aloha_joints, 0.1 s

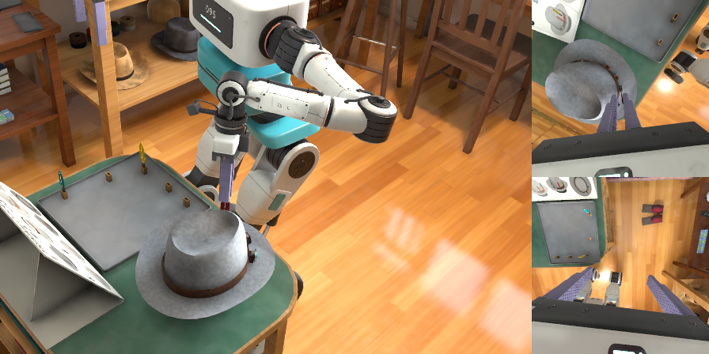R joints 131 33 -103 96 -56 97 -119, 417 -143 356, 0 0 -100, 0 -100 0, 128. L joints 110 89 -99 130 87 -98 -3, 341 403 186, 11 13 -98, -68 -72 -17, 13. Torso joints 318. Base. Camera 909 1291 1164, -46 -60 -66, -83 56 7
[1.912, 1.552, -1.731, 2.266, 1.516, -1.705, -0.058, 0.11, 2.281, 0.576, -1.793, 1.667, -0.969, 1.697, -2.079, 1.00, 0.318, 0.000, 0.000, 0.000]

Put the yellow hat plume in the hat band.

[1.955, 1.512, -1.662, 2.272, 1.602, -1.788, -0.014, 0.11, 2.281, 0.576, -1.793, 1.666, -0.969, 1.697, -2.080, 1.00, 0.318, 0.000, 0.000, 0.000]
